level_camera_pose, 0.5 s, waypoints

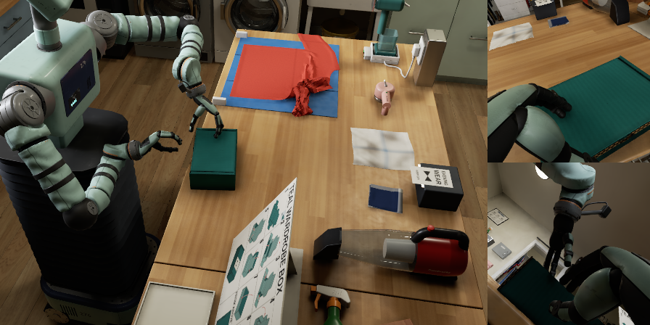R -198 1021 1212, 92 38 7, 37 -93 3, 23, tips 13 22 104, 18 57 105, 4 57 105. L -108 972 1221, -23 84 -49, -97 -24 5, 66, tips 13 1 105, 18 -79 105, 4 -78 105. Base. Camera 1966, 1 67 74, 100 -2 0
R451755553592538507537407503023t500500500i500500500m500500500 L473743555477584451403476505066t500500500i500500500m500500500 B500500500

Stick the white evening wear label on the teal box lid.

L473738555477584451403476505067t500499500m499500501
